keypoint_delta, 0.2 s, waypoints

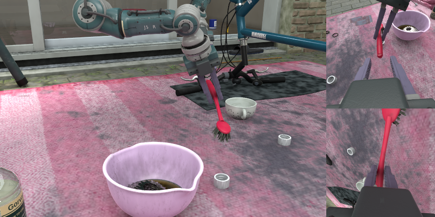R 137 280 850, 36 89 27, -93 37 2, 16. L 124 231 978, 7 57 -82, -100 0 -9, 40. Camera 470, 0 35 94, 100 0 0

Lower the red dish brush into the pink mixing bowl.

R500500500486506501514494500 L502505494504499500496499500
